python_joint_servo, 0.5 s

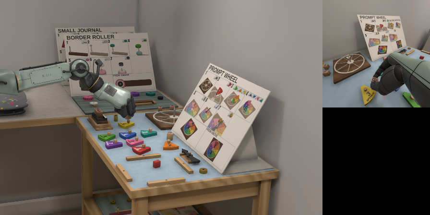R joints -14 1 95 -22 -52 79, 648 109 68, 41 40 -82, 69 -72 0, 2, tips 19 40 148, 22 69 150, 9 54 76, -13 51 67. Torso joints 735. Base. Camera 226 -1812 690, 27 92 -29, 96 -27 4
arm.servo_j([-0.249, 0.019, 1.665, -0.387, -0.905, 1.378])
arm.gripper.move(0.002)
arm.move_thumb(0.019, 0.040, 0.148)
arm.move_index(0.022, 0.069, 0.150)
arm.move_middle(0.009, 0.054, 0.076)
arm.move_ring(-0.013, 0.051, 0.067)
torso.move(0.735)
base.move(0.000, 0.000, 0.000)

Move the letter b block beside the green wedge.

arm.servo_j([-0.029, -0.054, 1.737, 0.177, -0.841, 0.625])
arm.gripper.move(0.000)
arm.move_thumb(0.021, 0.059, 0.143)
arm.move_index(0.025, 0.051, 0.143)
arm.move_middle(0.009, 0.053, 0.076)
arm.move_ring(-0.013, 0.051, 0.068)
